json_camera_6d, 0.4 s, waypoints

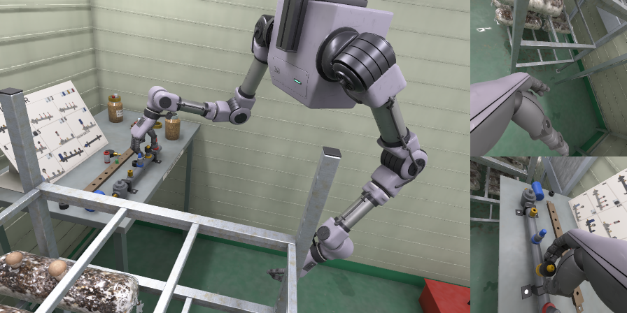R -353 -26 1195, 5 80 60, -77 41 -48, 39, tips 3 20 123, 23 74 125, 5 74 125, -11 40 66, -27 38 59. L 151 355 1042, -62 -2 79, 42 -85 32, 96, tips 15 12 123, 26 -105 124, 5 -106 125, -16 -106 122, -40 -102 103. Base. Camera 1546, 13 -87 -48
{"right": {"position": [-0.353, -0.026, 1.195], "rotation": [0.630, 0.441, -0.639, -0.775, 0.414, -0.478], "gripper": 0.039, "thumb": [0.003, 0.020, 0.123], "index": [0.023, 0.074, 0.125], "middle": [0.005, 0.074, 0.125], "ring": [-0.011, 0.040, 0.066], "little": [-0.027, 0.038, 0.059]}, "left": {"position": [0.151, 0.355, 1.042], "rotation": [-0.663, -0.529, -0.530, 0.424, -0.849, 0.316], "gripper": 0.096, "thumb": [0.015, 0.012, 0.123], "index": [0.026, -0.105, 0.124], "middle": [0.005, -0.106, 0.125], "ring": [-0.016, -0.106, 0.122], "little": [-0.040, -0.102, 0.103]}, "base": [0.000, 0.000, 0.000]}

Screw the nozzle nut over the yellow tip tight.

{"right": {"position": [-0.348, -0.034, 1.193], "rotation": [0.817, 0.366, -0.447, -0.564, 0.338, -0.754], "gripper": 0.039, "thumb": [0.014, 0.020, 0.124], "index": [0.023, 0.074, 0.125], "middle": [0.005, 0.073, 0.125], "ring": [-0.011, 0.040, 0.066], "little": [-0.027, 0.038, 0.059]}, "left": {"position": [0.152, 0.355, 1.043], "rotation": [-0.663, -0.528, -0.531, 0.424, -0.849, 0.316], "gripper": 0.096, "thumb": [0.015, 0.012, 0.123], "index": [0.026, -0.105, 0.124], "middle": [0.005, -0.106, 0.125], "ring": [-0.016, -0.106, 0.122], "little": [-0.040, -0.102, 0.103]}, "base": [0.000, 0.000, 0.000]}
